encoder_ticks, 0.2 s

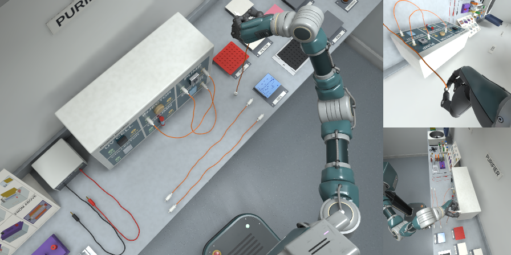R joints 71 50 -19 83 75 -85 -105, 663 -352 507, 90 -21 -38, 5 93 -37, 2, tips 18 34 106, 19 58 108, 6 45 63, -10 43 56, -22 42 51. Torso joints 795. Base. Camera 292 161 1483, 20 -19 -96, -66 -76 1
2860,2614,1831,2992,2899,1082,853,2,18,34,106,19,58,108,6,45,63,-10,43,56,-22,42,51,795,0,0,2048

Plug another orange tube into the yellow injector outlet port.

2906,2598,1818,2958,2889,1064,848,0,18,42,102,20,48,103,6,45,63,-10,43,56,-21,41,52,795,0,0,2048
